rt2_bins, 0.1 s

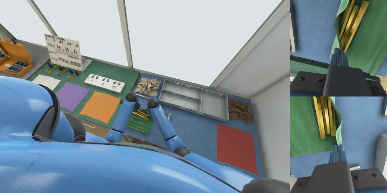R 429 60 67, 12 0 -99, 99 -3 12, 2. L 431 204 66, 12 -1 -99, -99 3 -12, 2. Base. Camera 95 20 896, 49 15 -86, 29 -96 0

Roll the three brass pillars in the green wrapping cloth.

0 124 128 127 128 126 128 255 124 128 128 129 124 128 255 128 128 128
